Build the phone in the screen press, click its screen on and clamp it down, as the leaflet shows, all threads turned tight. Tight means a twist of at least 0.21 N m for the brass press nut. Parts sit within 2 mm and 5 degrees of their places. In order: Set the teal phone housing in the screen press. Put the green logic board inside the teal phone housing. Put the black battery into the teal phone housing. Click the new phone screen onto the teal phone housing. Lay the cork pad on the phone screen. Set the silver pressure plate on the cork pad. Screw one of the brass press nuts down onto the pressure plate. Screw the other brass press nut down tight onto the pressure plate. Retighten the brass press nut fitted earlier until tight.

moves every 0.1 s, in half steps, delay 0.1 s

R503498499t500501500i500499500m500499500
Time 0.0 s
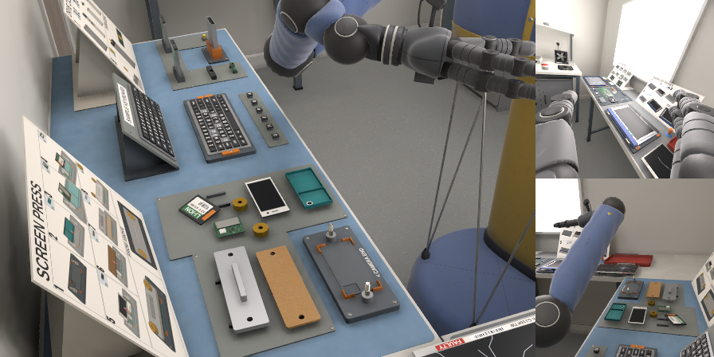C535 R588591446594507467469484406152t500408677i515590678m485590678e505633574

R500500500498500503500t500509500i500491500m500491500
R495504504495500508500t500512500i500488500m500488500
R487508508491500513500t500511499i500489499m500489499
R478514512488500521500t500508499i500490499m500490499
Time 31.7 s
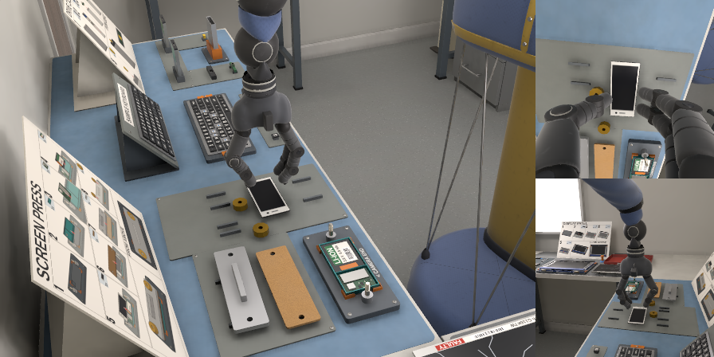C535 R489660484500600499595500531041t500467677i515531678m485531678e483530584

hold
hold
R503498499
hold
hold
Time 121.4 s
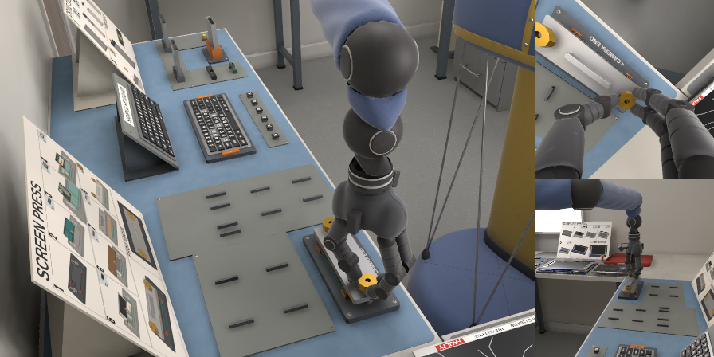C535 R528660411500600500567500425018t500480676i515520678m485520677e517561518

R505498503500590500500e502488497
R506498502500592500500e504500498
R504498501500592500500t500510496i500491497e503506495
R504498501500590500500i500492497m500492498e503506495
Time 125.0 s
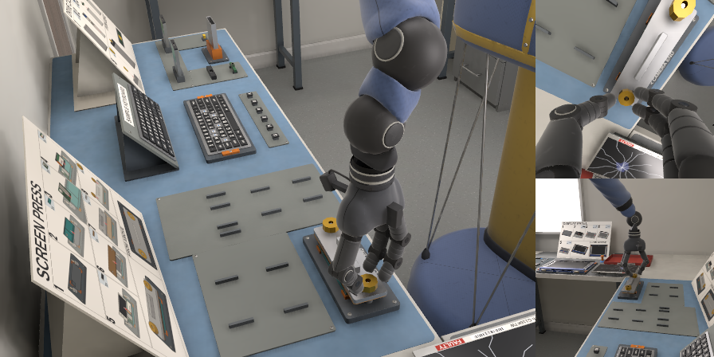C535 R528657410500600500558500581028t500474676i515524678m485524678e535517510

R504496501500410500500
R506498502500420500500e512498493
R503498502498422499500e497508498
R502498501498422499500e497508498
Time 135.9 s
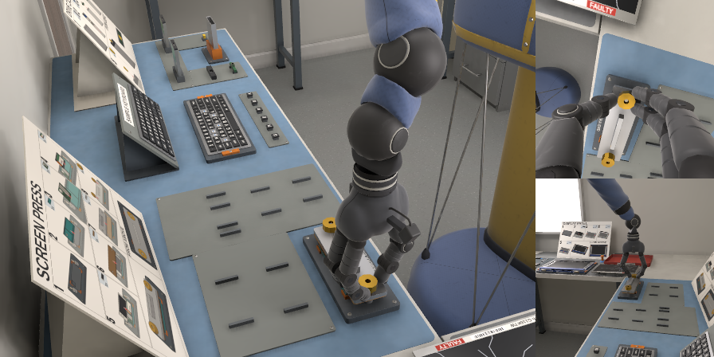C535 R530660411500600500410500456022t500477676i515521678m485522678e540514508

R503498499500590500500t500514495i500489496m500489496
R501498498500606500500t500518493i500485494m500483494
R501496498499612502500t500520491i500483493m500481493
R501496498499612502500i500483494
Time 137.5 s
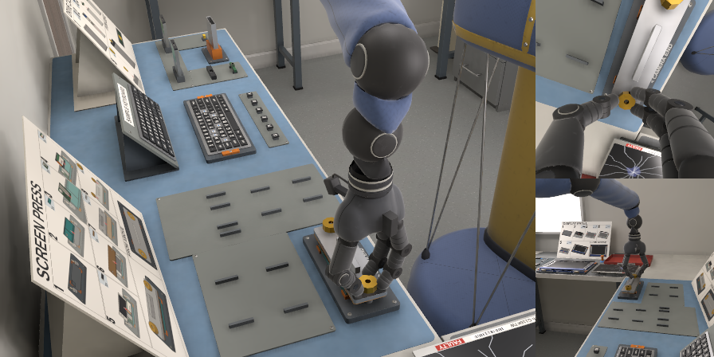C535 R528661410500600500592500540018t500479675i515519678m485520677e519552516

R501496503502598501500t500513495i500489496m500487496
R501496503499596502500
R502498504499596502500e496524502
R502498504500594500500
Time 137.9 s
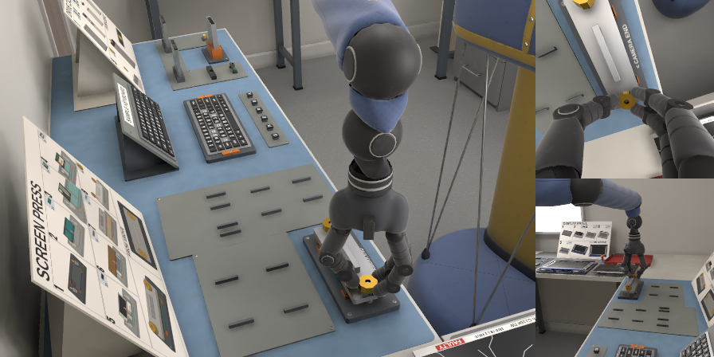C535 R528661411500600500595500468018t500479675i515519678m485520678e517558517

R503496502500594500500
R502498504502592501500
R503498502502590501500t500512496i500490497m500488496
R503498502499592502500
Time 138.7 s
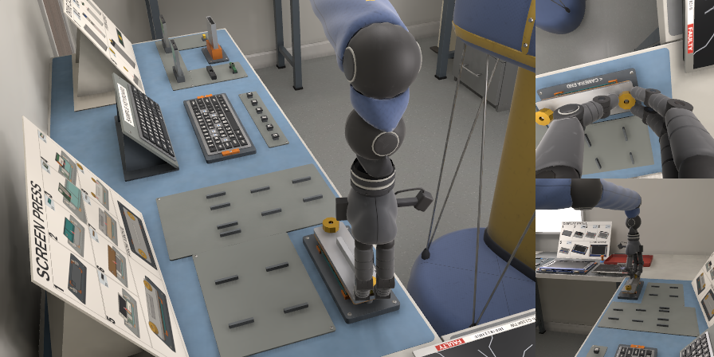C535 R529661411500600500483500401018t500479676i515519678m485520678e517560518

R503498502500592500500e503498495
R504498501500594500500t500509497e505492492
R504498501500592500500t500510496i500492497m500490496e504498493
R504498501500592500500t500511496e504502493
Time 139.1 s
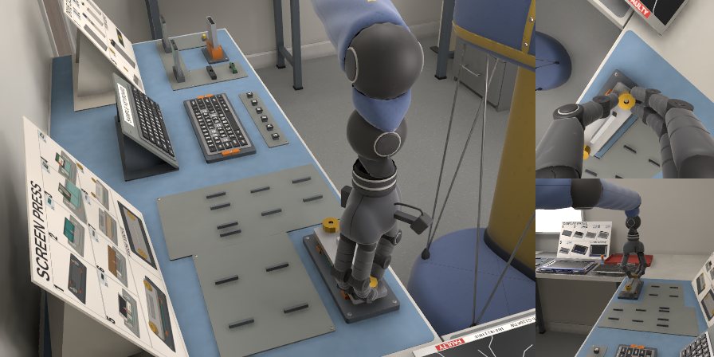C535 R529661411500600500423500436018t500479676i515519677m485520678e518559517

R503498502500564500500i500491497m500489496
R503498502500526500500t500512495i500490497m500488496
R503498502500506500500
hold
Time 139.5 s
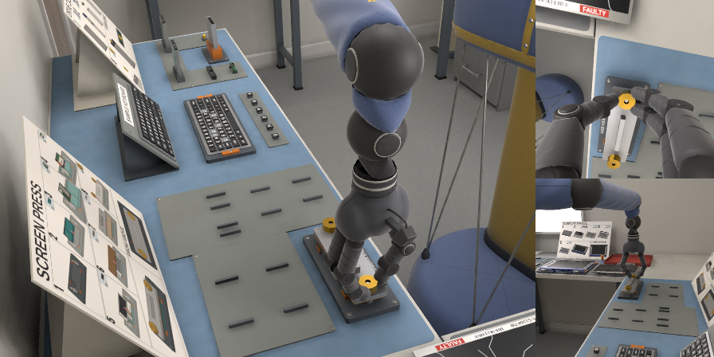C535 R529661411500600500408500461018t500479676i515519677m485520677e518560517

Rt500511496i500491497m500489496
R502496504500498500500t500505499i500496499m500495499e502492497
R502496504500494500500t500499500i500501500m500501500e503484495
R502490504500464500500t500498500i500502500m500502500e503478495
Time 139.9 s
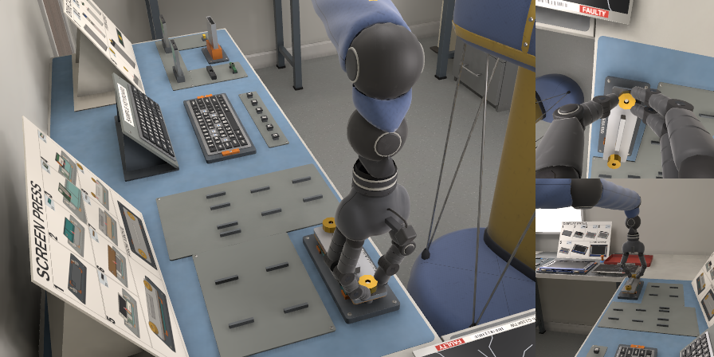C535 R529660411500600500408500460020t500478676i515520678m485521678e518558517

R501482503500426500500t500497500i500503500m500503500e505470496
R501482503500404500500t500497500m500503500e504468498
R499486504500400500500t500498500e509466494
R498488503500400500500
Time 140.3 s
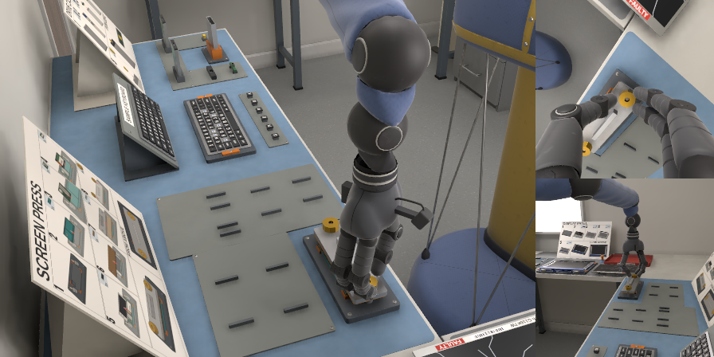C535 R529658411500600500451500413026t500475676i515523678m485524678e518550517

R499496502500398500500t500499500i500502500
R499498502500400500500t500498500m500501500
R498498499501400498500i500502500e515466491
R497496501500400500500
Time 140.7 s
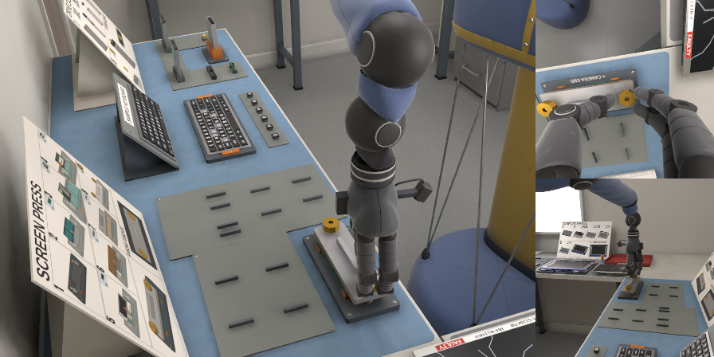C535 R528658411500600500527500404029t500474676i515525678m485525678e520542516

R500496500500400500500t500499501i500501500
R501498498500400500500
R499498497500398500500e523466487
R499498497500394500500
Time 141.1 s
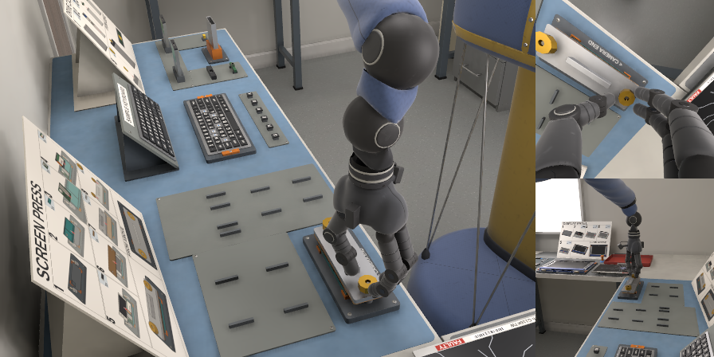C535 R528658411500600500587500450031t500472677i515526678m485526678e523534515

R501496498500394500500
R503496499500394500500e530458486
R501496498500394500500
R501496498500394500500
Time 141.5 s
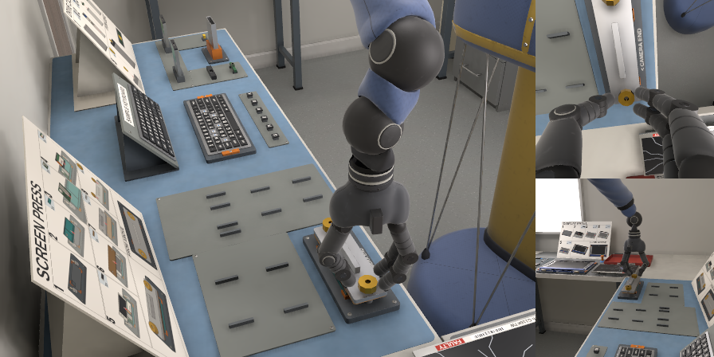C535 R528657410500600501596500528031t500473677i515526678m485526678e530524512

R504498498498394499500
R503498499498394499500e535464487
R504496501500396500500
R504496501500400500500
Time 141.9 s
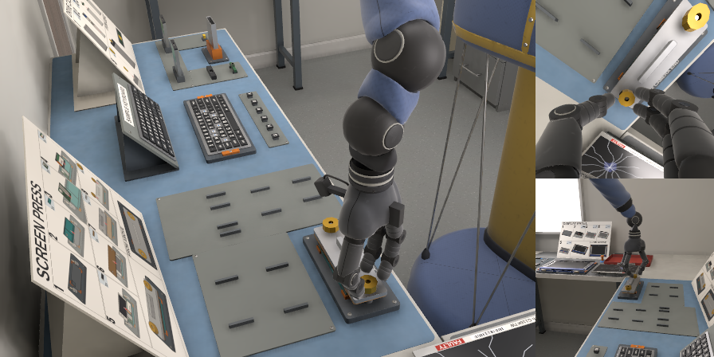C535 R528658410500600500546500589031t500473677i515526678m485526678e538515509

R504496501498406499500e513494492
R504498501498414499500e496508499
R503502502500416500500e497512498
R503504502500416500500e497514498
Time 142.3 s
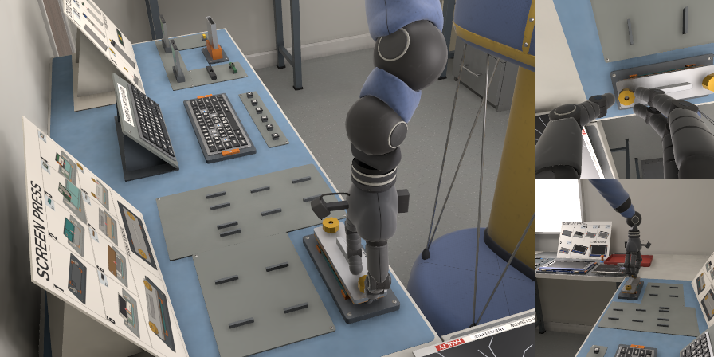C535 R529658410500600500479500598031t500473677i515526678m485526678e540514508

R503506502500430500500e492520497
R502508501500462500500
R502506501e488522500
Re484524502
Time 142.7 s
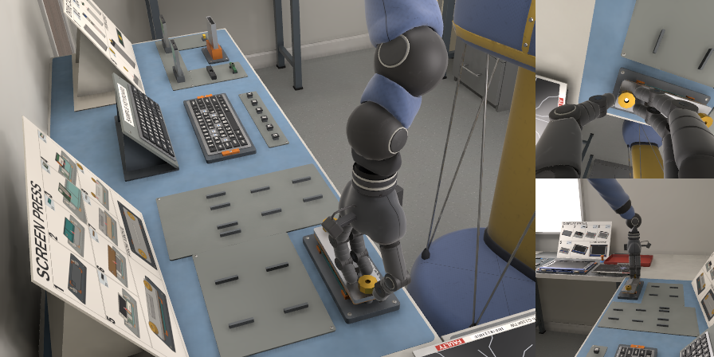C535 R529660410500600500448500586030t500473677i515526678m485525678e538516508

R501502503
Rm500502501
hold
Rm500504501
Rm500504501
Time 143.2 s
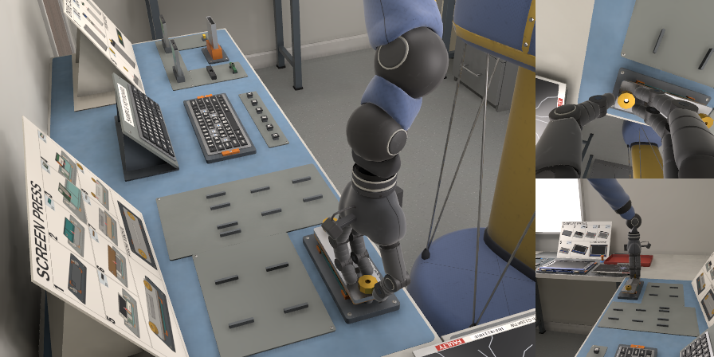C535 R529660410500600501449499586030t500473677i515526678m485524677e537518509

Rt500506500i500495500m500497501
R503502502e490518501
Rt500505500i500495500m500496501e486522503
Rt500504498i500498499m500498499
R503500499498514499500t500510496i500493497m500494497e483524503
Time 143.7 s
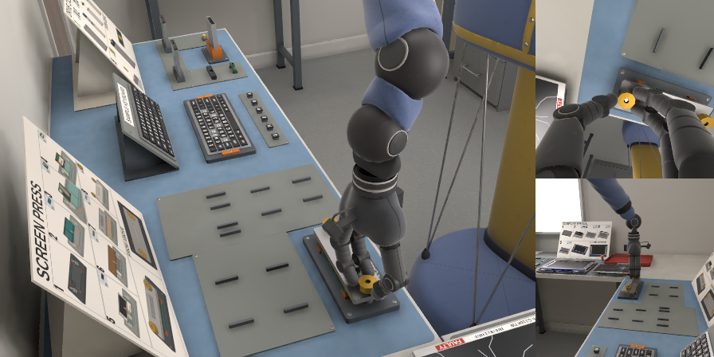C535 R529660410500600500449500586022t500477677i515522678m485521678e536519509

R503500499498552499500t500513494i500491496m500492496e450570515
R500500500500582500500t500510496i500492497m500493497e444592516
R499500502500594500500t500513495i500488496m500490496
R499498502501594503500t500517493i500486496m500487496
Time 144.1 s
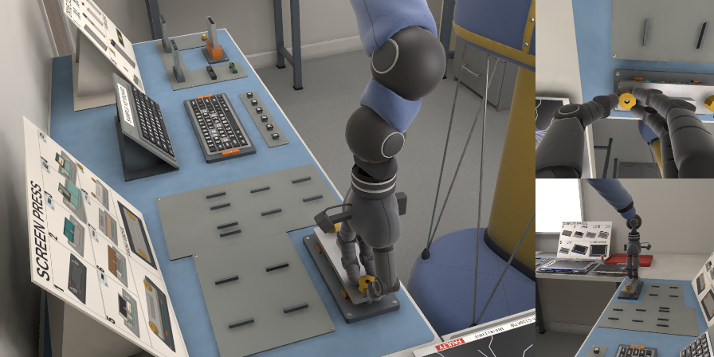C535 R529661410501600500490500599019t500479676i515521677m485520677e526533513

R502498501502590501500t500518492m500486495
R502498501500586500500i500490496e489536502
R502500501499588502500t500516493
R502498501499588502500t500515494i500491497m500487496e489530505
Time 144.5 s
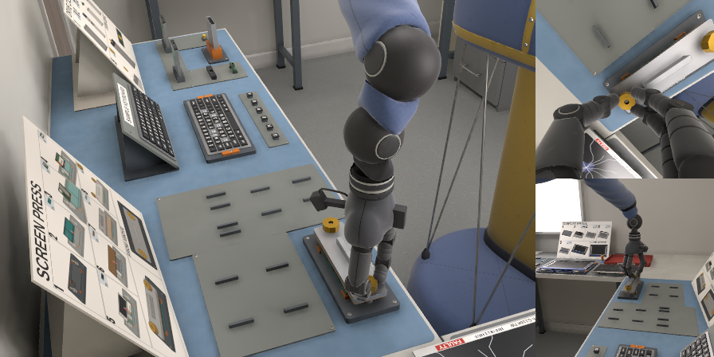C535 R528661410500600501554500584017t500480675i515519677m485520677e523540514

R503498502498556499500t500512495i500492497m500489496
Rt500515494i500490496m500487495
R502498501t500513495i500492497m500489496
Rt500516493i500490496m500487495
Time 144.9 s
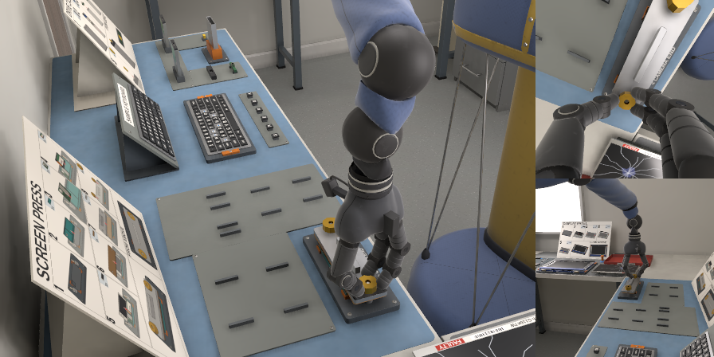C535 R528661410500600500579500562017t500480675i515519677m485520677e522542515

Rt500519492i500487495m500484494
R503498499500506500500t500525488i500482493m500479492
R503498499500512500500t500526487i500481492m500478491
R503498502500522500500t500527487i500480492m500477491
R503498502500534500500
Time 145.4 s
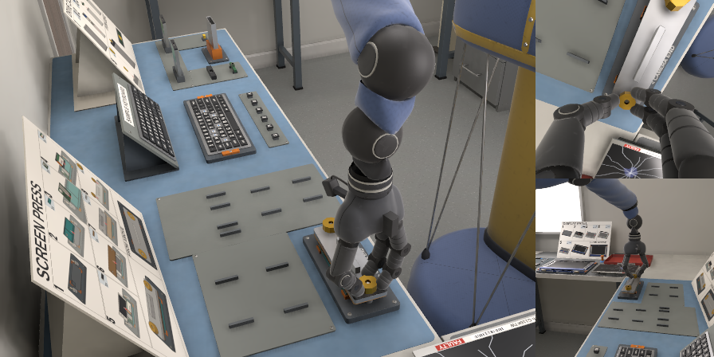C535 R528661410500600500582500557016t500481675i515519677m485520677e521543515

R502498501500540500500e502510497
R502498501500542500500e506498494
R503498502501544503500m500476490
R502498501501542503500
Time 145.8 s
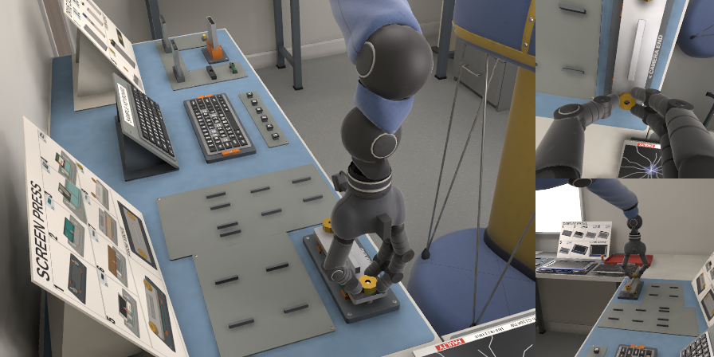C535 R528661411500600500595500531016t500481675i515518676m485520677e521543515

R502498501500530500500
R503498499500520500500
R503498499500512500500
hold
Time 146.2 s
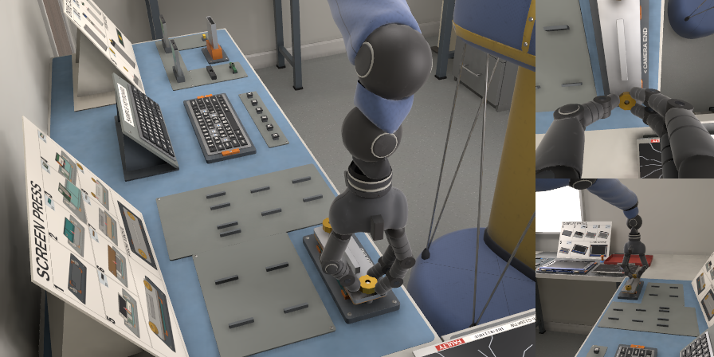C535 R528661411500600500599500513016t500480675i515517676m485521677e520545516

hold
R503498499500506500500
R503498499500512500500e506502494
R503498499499524502500e510488492
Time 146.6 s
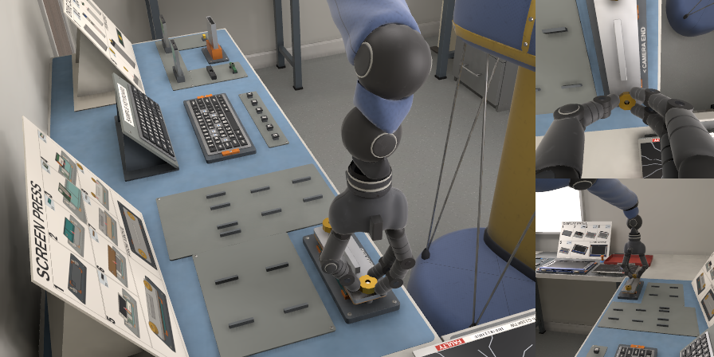C535 R528661411501600500599499510016t500481675i515517676m485521677e520545516

R503498499499532502500
R503498499500530500500e507502493
R502498501500522500500
Ri500483493m500474489
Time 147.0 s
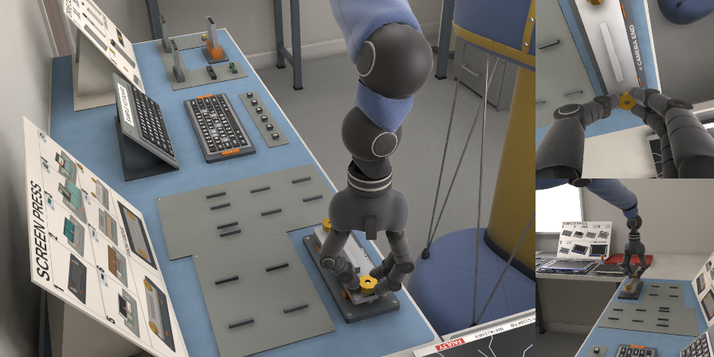C535 R528661411500600500600500492016t500480675i515517676m485521677e520543516

hold
hold
Rt500514494i500492497m500486495
Rt500499500i500499500m500499500
Rt500499500i500501500m500501500
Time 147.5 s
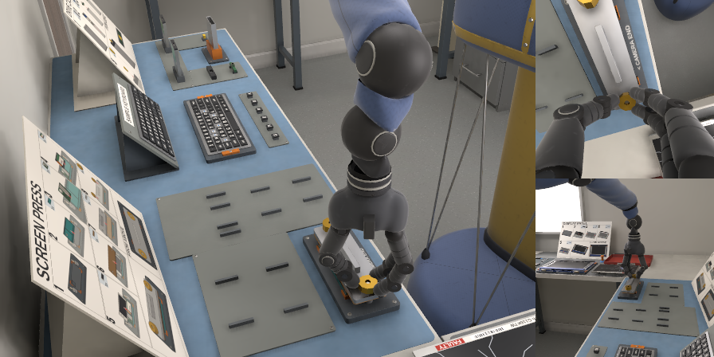C535 R528661411500600500599500489018t500479675i515517677m485522677e520543516

Rt500498500i500503500m500502500
Rt500499500m500502500
hold
R501490498
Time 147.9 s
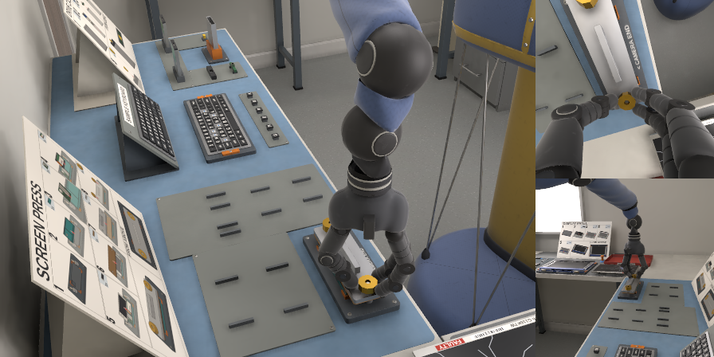C535 R528661411500600500599500488023t500477676i515520677m485524677e520543516

R503476499
R503472499
R502482501i500499499m500499500
Rt500498500i500503500m500500501
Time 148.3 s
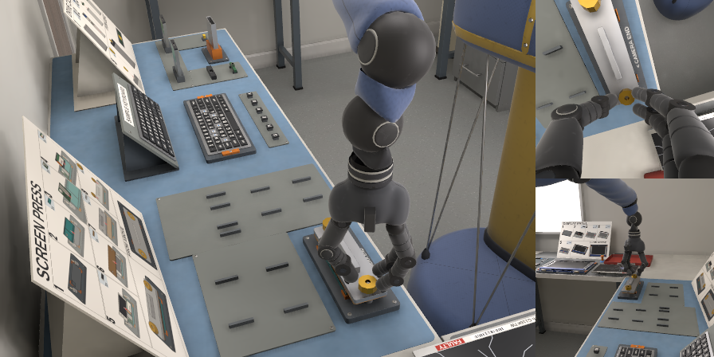C535 R528657411500600500599500489023t500477676i515520677m485525677e520540516

Rt500497500i500504501
Rt500497501
R502494501t500496501i500505501m500502500
R503486502
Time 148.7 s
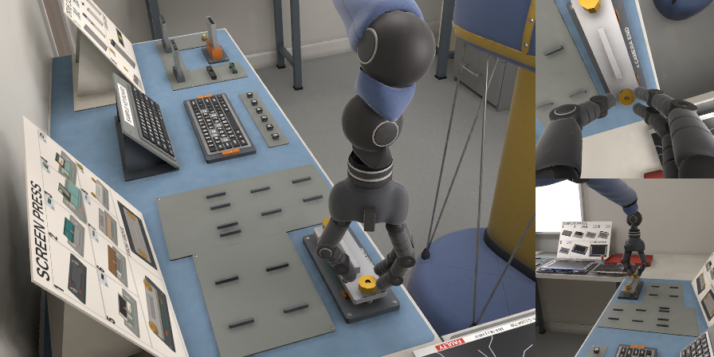C535 R528657411500600500599500489029t500474676i515524677m485525678e520540516

R502478508496498502500
R497472515492496504500
R491470528486492507500
R491474539478486512500
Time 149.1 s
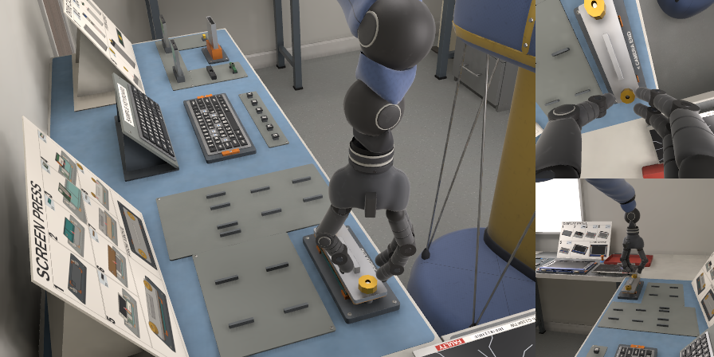C535 R527651414497600494600503492032t500472677i515527678m485527678e514536523

R490484548474484514500
R489496553473482516500
R486502553475480517500
R486504553480480516500
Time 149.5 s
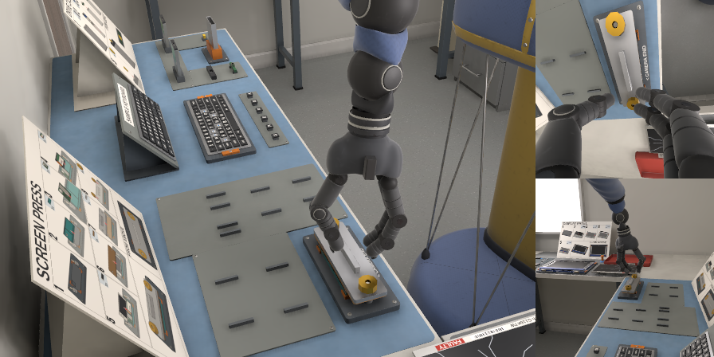C535 R524650424486595473599515504033t500472677i515527678m485527678e500532543

R488504552490480512500
R489506550502478508500e479490539
R487506549515478503500e492486519
R486504546524480497500e500484507
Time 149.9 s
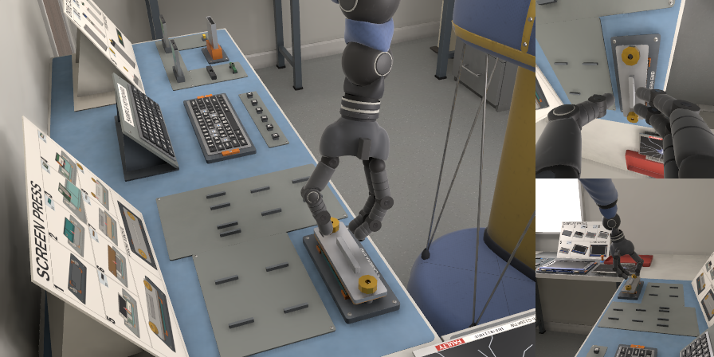C535 R521652436485594470596522520033t500472677i515527678m485527678e495529553

R485506545530480491500
R485510541533482490500
R490518534531484489500
R496522521525486488500
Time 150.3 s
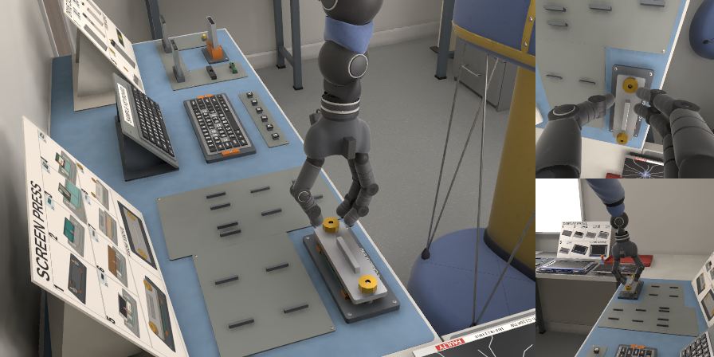C535 R517655445495599490593509537033t500472677i515527678m485527678e496527551

R497520512518490490500
R498516506512494496500
R502510501507496497500
R503508499503498499500
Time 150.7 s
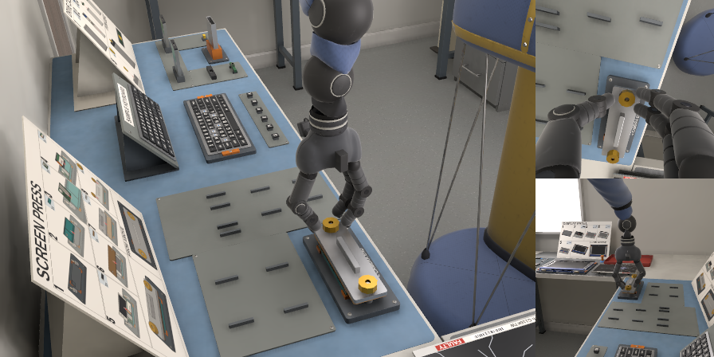C535 R517659447500600499590500543033t500472677i515527678m485527678e498530547

R503506499
R503504499
hold
hold
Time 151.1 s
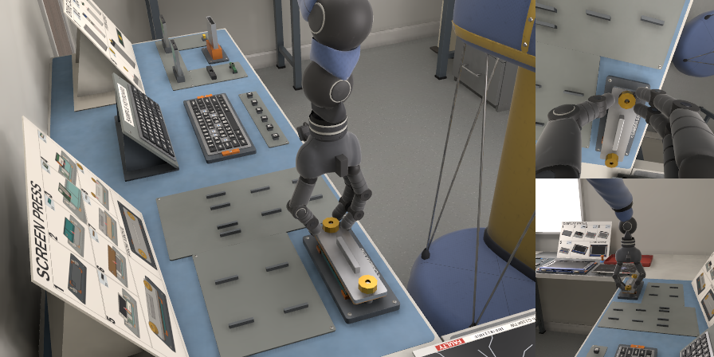C535 R517660447500600500590500543033t500472677i515527678m485527678e498531546

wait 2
R503500499t500504500i500497500m500495500
Rt500505500i500490500
R504500501t500505500m500495500
Rt500505500i500496500m500494500
R503500499500502500500t500502500i500502500m500500499
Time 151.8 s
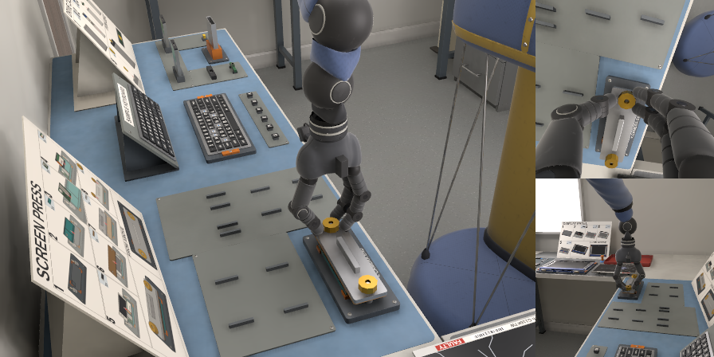C535 R517660447500600500590500543023t500476677i515521678m485522678e498531546

R501500498500504500500t500511496i500492497m500492497
R501500498500506500500t500521490i500482493m500483493
R503498499502508501500t500523489i500479492m500481493
R502498501502516501500t500518492i500483494m500484494
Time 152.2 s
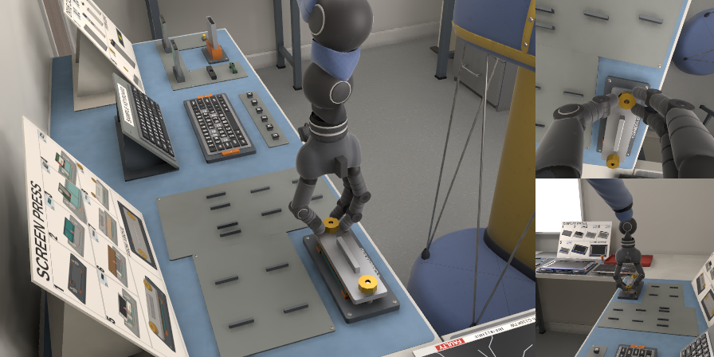C535 R517661447500600500592500540018t500480675i515520677m485521677e498531546

R503498499500526500500t500519492
R502498501499532502500i500484494m500483494
R502498501499534502500t500522490i500482493m500481493
R503496499500534500500t500525488i500481492m500479492e498512499
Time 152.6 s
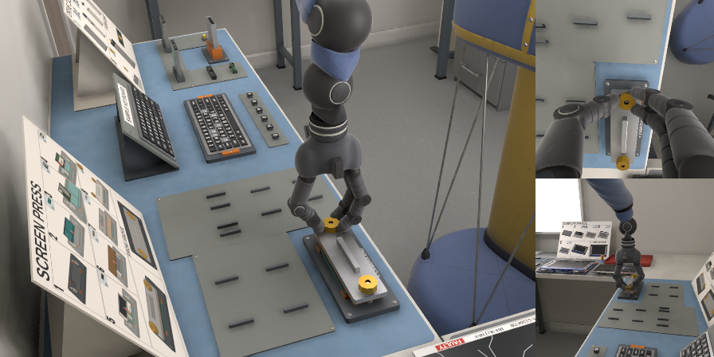C535 R517661448500600500598500521017t500480675i515518677m485521677e497534547

R502498497500534500500
R502498497500534500500t500524489i500483493
R502496497500534500500
R501498498501528503500
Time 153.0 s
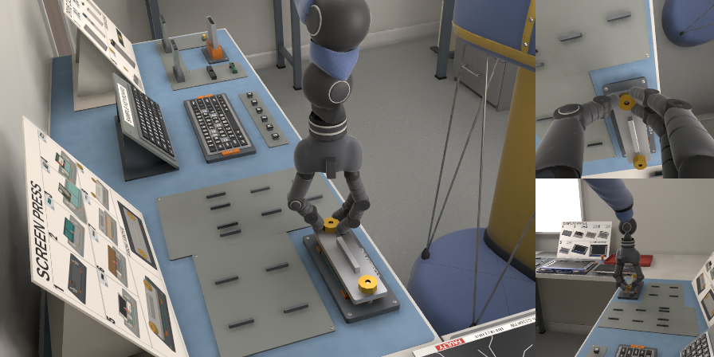C535 R517661448501600500600499496016t500480675i515516677m485521678e496537548

R502498497501518503500
R503498495500510500500t500523489i500485494m500477491
R502498494500506500500
Ri500487494
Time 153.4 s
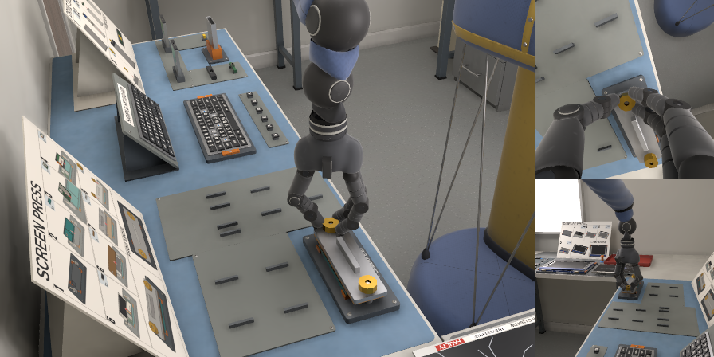C535 R517661449501600500599499486016t500480675i515515677m485522678e496538548

hold
Rt500517493i500491496m500482494
Rt500506498i500497499m500494499
Rt500499500i500501500m500501500
Rt500498500i500502500m500502500
Rt500497500i500503500m500503500
hold
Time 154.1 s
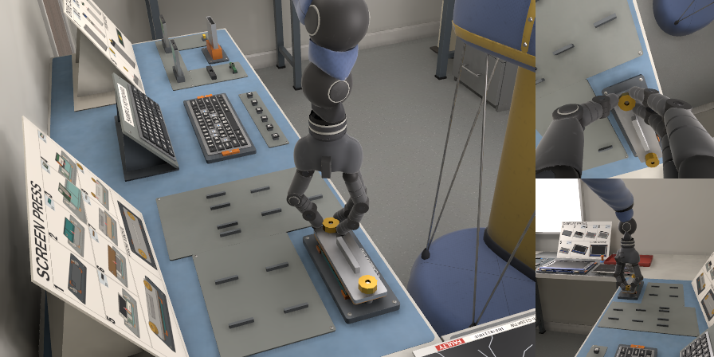C535 R517661448501600500599499485021t500478676i515517677m485524678e496538548

hold
hold
R502494497i500499499
R502482497
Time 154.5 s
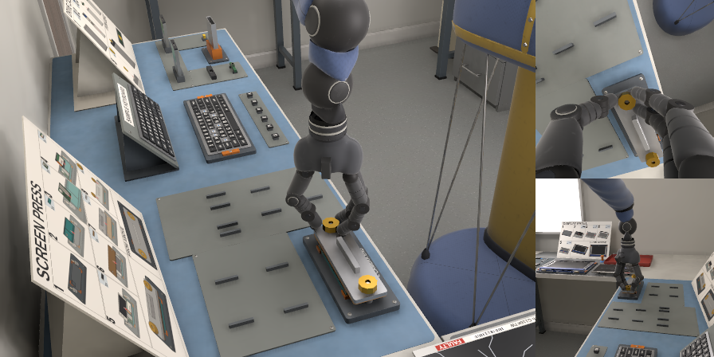C535 R517660448500600500599500484024t500476676i515520677m485526678e496538548

R504470498t500501500m500500501
R503476499m500499500
Rt500499500i500503500
R503498499i500505501
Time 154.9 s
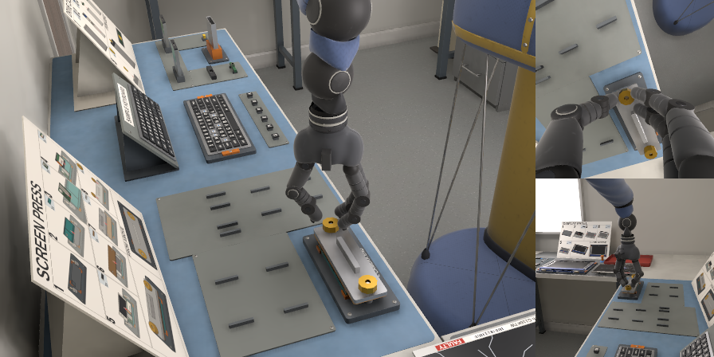C535 R517657448500600500599500484023t500477676i515519676m485525678e496535548

Rt500498501
Rt500498501i500503501
Ri500502501
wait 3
R503476499t500491500i500509500m500508500e504484498
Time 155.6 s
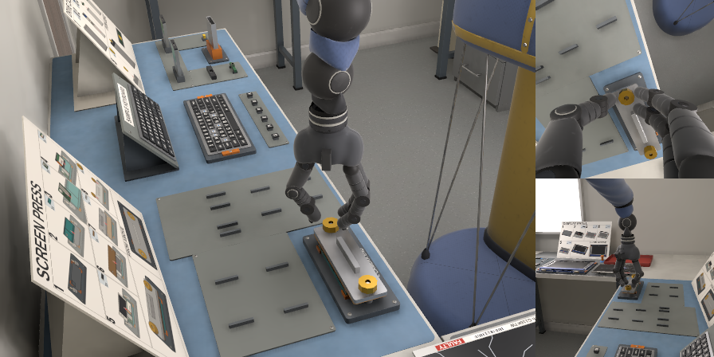C535 R517657448500600500599500484028t500474677i515524678m485525678e496535548

R504450501499500502500t500483500i500517500m500516500e508448505
R511432512495500504500t500476500i500524500m500523500e508428517
R518426524492500504500m500519500e496436538
R526428541486500507500m500511500e482448564
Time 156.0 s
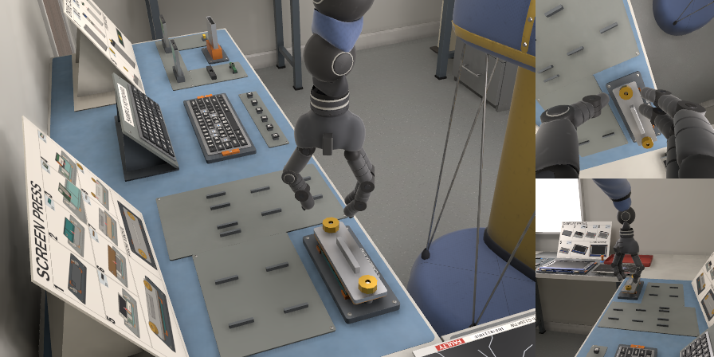C535 R518646450498600498599501484066t500455677i515543678m485543678e497521553

R533440552482500510500
R536446562481500511500i500502500
R539452564481500511500
R542454564478500512500
